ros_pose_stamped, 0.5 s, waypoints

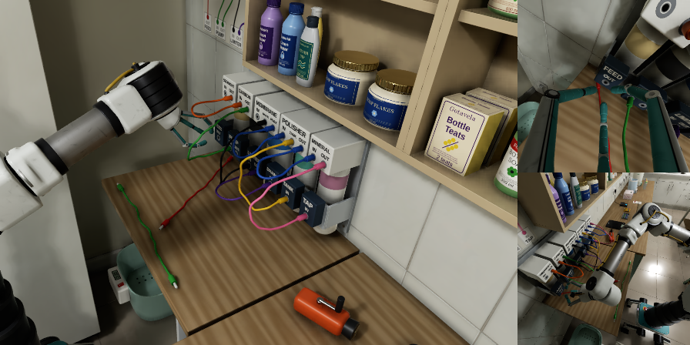R 705 173 135, 79 3 -61, 4 -100 0, 32, tips 0 -22 200, 19 11 199, -19 11 199. Base. Camera 126 -899 780, 51 67 -54, 82 -57 8
pose: {position: {x: 0.7049, y: 0.1726, z: 0.1349}, orientation: {x: -0.896, y: -0.017, z: -0.444, w: 0.010}}
gripper: {position: 0.0318}
thumb: {thumb_x: 0.0000, thumb_y: -0.0222, thumb_z: 0.1996}
index: {index_x: 0.0193, index_y: 0.0113, index_z: 0.1992}
middle: {middle_x: -0.0194, middle_y: 0.0110, middle_z: 0.1990}
base: {forward: 0.0000, left: 0.0000, turn_left: 0.000}

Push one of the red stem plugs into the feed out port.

pose: {position: {x: 0.7043, y: 0.1744, z: 0.1470}, orientation: {x: -0.848, y: -0.085, z: -0.523, w: -0.021}}
gripper: {position: 0.0317}
thumb: {thumb_x: 0.0000, thumb_y: -0.0219, thumb_z: 0.1990}
index: {index_x: 0.0194, index_y: 0.0114, index_z: 0.1991}
middle: {middle_x: -0.0195, middle_y: 0.0111, middle_z: 0.1990}
base: {forward: 0.0000, left: 0.0004, turn_left: 0.000}
